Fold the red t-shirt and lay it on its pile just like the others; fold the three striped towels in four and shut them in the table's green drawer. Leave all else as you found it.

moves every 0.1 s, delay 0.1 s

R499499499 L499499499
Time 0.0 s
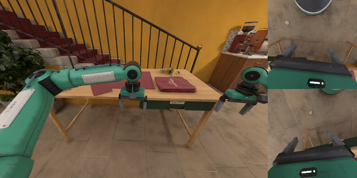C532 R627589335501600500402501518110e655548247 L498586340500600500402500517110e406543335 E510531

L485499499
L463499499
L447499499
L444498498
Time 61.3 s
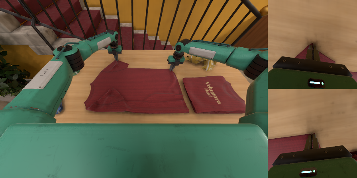C558 R577639387501600500600499499003e626558311 L458640420500600500600500499003e424568335 E500557

hold
hold
hold
R499496497503500500500 L499487492502500500500
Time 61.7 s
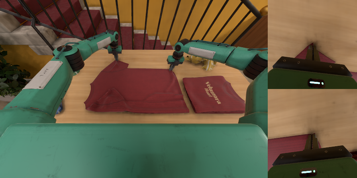C558 R577639387501600500600499499003e626558311 L458640420500600500600500499003e424568335 E500557

R499491494505500500500e509493492 L498473485504500500500
R499486493506500500500e509491492 L497465482505500500500e464478495
R500484493506500500500 L498464481504500499500
R501486494506500500500 L500464483504500499500
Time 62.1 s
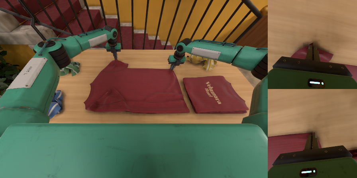C558 R577635385501600507600499499003e629556308 L458629415500600506600500499003e411562333 E500557

R501488495506500500500 L500467483504499500500
R500490494506500500500 L499472478505500500500
R499491493506500500500 L498476472506500500500
R499491493506500500500 L498477470506500500500e474484488
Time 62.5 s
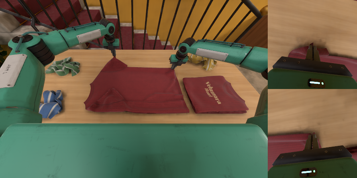C558 R577630382500598518600500499003e635553302 L458615405500599515600500499003e395553327 E500557

R499492493507500500500 L499478470506500500500
R500493493507500500500 L500478470505500500500
R500493493506500500500 L499478471505500500500
R500492494506500500500 L499479471506500500500
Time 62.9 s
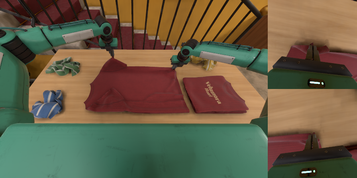C558 R577627380500596526600500499003e638553299 L458606394500597523600500499003e387548323 E500557

R499492494506500500500 L499479471506500500500
R499492493506500500500 L499478470506500500500
R500493493506500500500 L499480472506500500500
R500496496504500500500 L499487483
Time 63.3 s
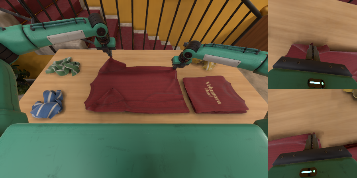C558 R577624378500594535600500499003e642552295 L458597381500594533600500499003e378543317 E500557

R500498498 L499496494
hold
hold
hold
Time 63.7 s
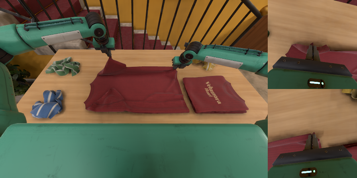C558 R577623377500593537600500499003e643552293 L458595379500594534600500499003e376542316 E500557

hold
R499499499 L500498500
R500500500 L500499501
R500500500
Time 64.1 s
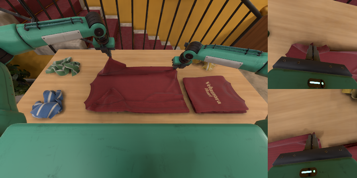C558 R577623377500593537600500499003e643552293 L458595379500594534600500499003e376542316 E500557

hold
hold
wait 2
B494500500
B480500500
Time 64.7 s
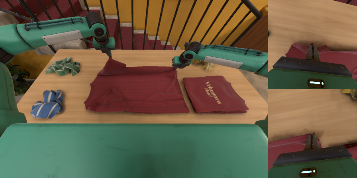C558 R577623377500593537600500499003e643552293 L458595379500594534600500499003e376542316 E500557

B465500500
B455500500
B453500500
B460500501
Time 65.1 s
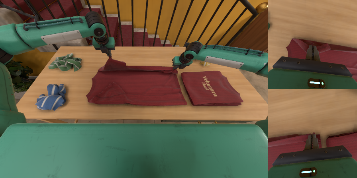C558 R577623377500593538600500499003e643552295 L458595379500594534600500499003e376542318 E500557

B474500501
B490500500
hold
hold
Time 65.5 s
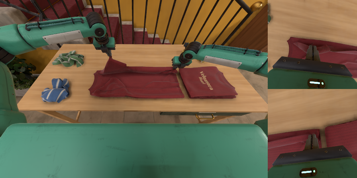C558 R577624378500593537600500499003e642552295 L458595380500594534600500499003e376542317 E500557

hold
hold
hold
hold
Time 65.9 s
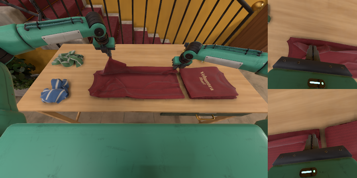C558 R577623377500593538600500499003e643552293 L458595379500594534600500499003e376542316 E500557

hold
hold
hold
hold
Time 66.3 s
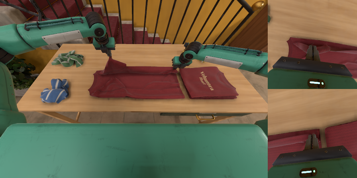C558 R577624377500593537600500499003e643552293 L458595379500594534600500499003e376542316 E500557

hold
hold
hold
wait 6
R500501497505500500500 L499507491503500500500
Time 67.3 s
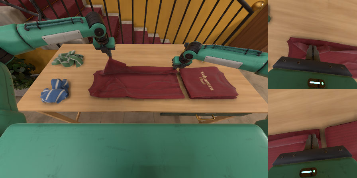C558 R577623377500593537600500499003e643552293 L458595379500594534600500499003e376542316 E500557

R500503495510500500500 L499514482506500500500
R500504494512500499500 L499517478508500500500
R501504494512500499500 L499517478508500500500
R500504494511500500500 L499518479507500500500
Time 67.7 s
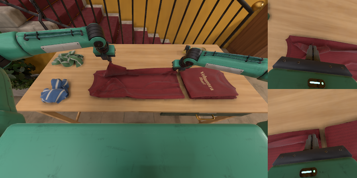C558 R577625376501587550600500499003e645554290 L458601372500590543600500499003e373545314 E500557

R500504495511500500500 L499517480507500499500
R500504495512500500500 L499517479507500499500
R500504494511500500500 L499517479507500500500
R500504494509500499500 L500517480506500500500
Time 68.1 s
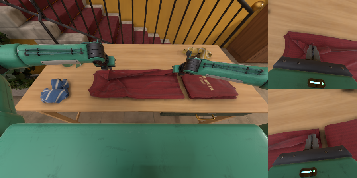C558 R577627373501576565600500499003e649559284 L458610363501584553600500499003e368551310 E500557

R501505495508500499500 L500519481505500500500
R501506495507500500500 L499519481504500500500
R500506495506499500500 L499519481504500500500
R500505495506500500500 L499518481504500500500
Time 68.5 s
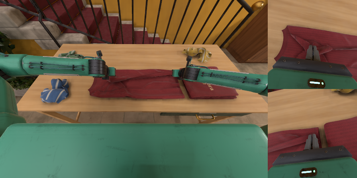C558 R578630372500568573600500499003e650562281 L458619355501581559600500499003e367557309 E500557

R501505495507500500500 L499519481504500500500
R501505495507500500500 L500519481504500500500e502514500
R500505495506500500500 L500519481504500500500e502514500
R500505495506500499500 L500519481504500500500e501517499
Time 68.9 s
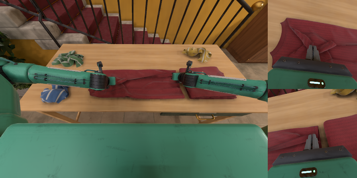C558 R578632370500561579600500499003e650565279 L458626348501577563600500499003e367562309 E500557

R501505495506500499500 L499518482504500500500e502516499
R500503496 L499511489
R500501498501500500500 L500503496501500500500
R500501499
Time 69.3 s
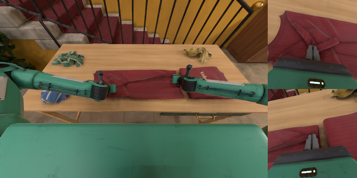C558 R578634369501556583600500499003e651568277 L458633342501574567600500499003e368568308 E500557

hold
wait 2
L499500500
hold
hold
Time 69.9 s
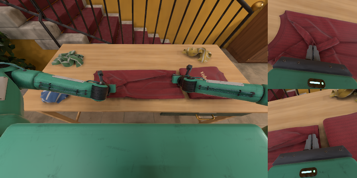C558 R578634369501555583600500499003e651568277 L458633342501574567600500499003e368568308 E500557

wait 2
R500500492 L500500493499500500500
R500500485 L499500487498500500500
R501501481 L499499483498500500500
R501501483499500500527 L499499484498500500527
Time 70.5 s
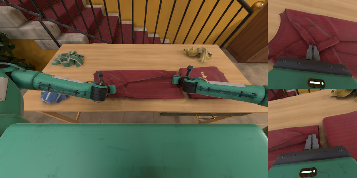C558 R578634366501555583600500499003e652568275 L458633339501575566600500499003e367569308 E500557

R500500489 L500499491
hold
R500500499
R500498499 L500498499
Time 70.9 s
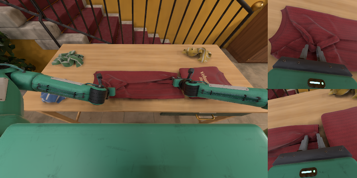C558 R579634362501556583600500499030e653568273 L458633336501576564600500499030e367569308 E500557

R500492496 L499492497
R499485493500500500505 L499486496500500500505
R499482492 L500483496
R499481493499500500500 L500482497499500500500
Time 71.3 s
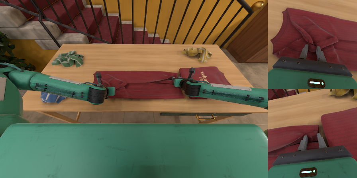C558 R579631360501556583600500499035e653566271 L457630335501576564600500499035e367568308 E500557

R501481491493500500500 L498481501495500500500
R501479489486500500500 L496481505491500501503
R500478488483500500500 L496480507489500501500
R500479487482500501504e501481501 L496479507489500500500
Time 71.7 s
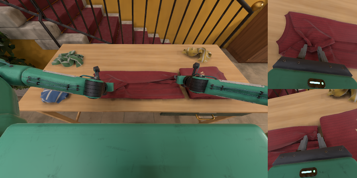C558 R579623357501565576600500499035e655561268 L457622336501581559600500499038e365561307 E500557

R500479486482500501500 L496479507489500500500
R500478486482500500500 L496479506489500500500
R500478486482500500500 L496478506488500500500
R500479487483500500500 L497480506489500500503
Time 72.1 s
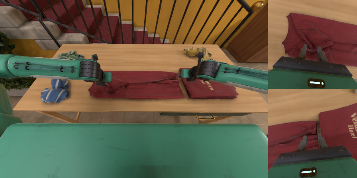C558 R580613350500585553600500499039e655553269 L455611339500591542600500499038e363551306 E500557

R500486491490500500500 L498487504494500500500
L499495501498500500500
hold
hold
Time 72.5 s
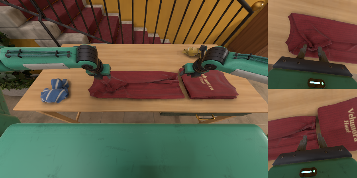C558 R580609347500590543600500500039e655551269 L455607341501594534600500499041e363549305 E500557

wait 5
R500499500
hold
hold
R499499499
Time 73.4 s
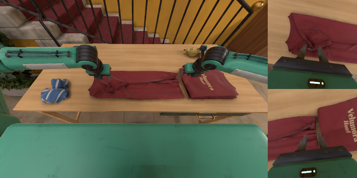C558 R580609347500590543600500499039e655551269 L455607341500594534600500499041e363549305 E500557

B500499499
B503495493
B508486482
L502500500 B514476469
R504502501499500501500 B520466457
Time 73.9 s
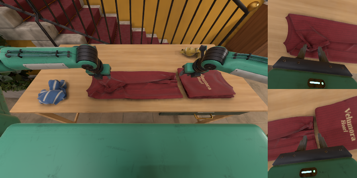C558 R580608348501590543600499499039e659551269 L455607341501594535600499499041e368549309 E500557

R504502500 B524457446
B526451438
B528446432
B530444429
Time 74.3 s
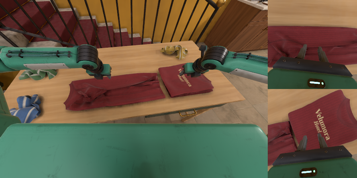C558 R580609347500591542600500499039e656551269 L455608341501594534600500499041e364549305 E500557

B531443428
B530444430
B528447433
B525453440
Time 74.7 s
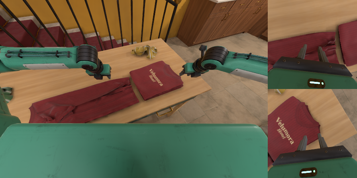C558 R580609347500591542600500499039e655551269 L455607341500594534600500499041e363549305 E500557

B522460449
B518468459
B513478471
B507489485
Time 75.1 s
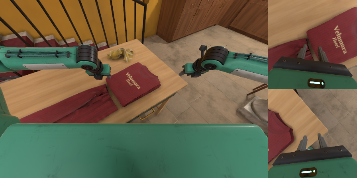C558 R579609347500591542600501500039e655551269 L454607341500594534600500499041e363549306 E500557

hold
hold
hold
hold
